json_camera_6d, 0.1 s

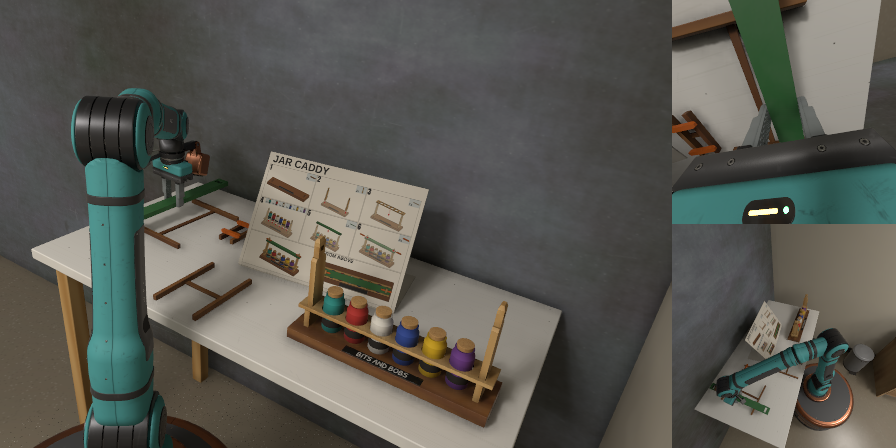R -466 -69 1558, -10 89 45, -84 -31 44, 37. Camera 735, 10 -89 -44
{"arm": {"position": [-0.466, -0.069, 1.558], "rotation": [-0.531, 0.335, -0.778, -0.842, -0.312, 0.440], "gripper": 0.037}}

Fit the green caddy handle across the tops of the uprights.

{"arm": {"position": [-0.425, -0.082, 1.506], "rotation": [-0.433, 0.367, -0.824, -0.896, -0.272, 0.350], "gripper": 0.000}}
